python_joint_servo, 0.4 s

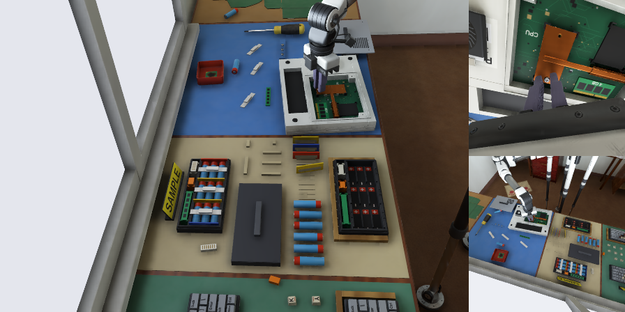R joints 19 83 -99 113 -100 85 21, 593 276 804, 0 0 -100, -96 28 0, 13. Torso joints 634. Base. Camera -135 1232 1679, 56 -46 -69, -69 -72 -8
arm.servo_j([0.334, 1.446, -1.720, 1.974, -1.748, 1.484, 0.373])
arm.gripper.move(0.013)
torso.move(0.634)
base.move(0.000, 0.000, 0.000)

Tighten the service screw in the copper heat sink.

arm.servo_j([0.328, 1.494, -1.754, 1.973, -1.717, 1.429, -0.632])
torso.move(0.635)
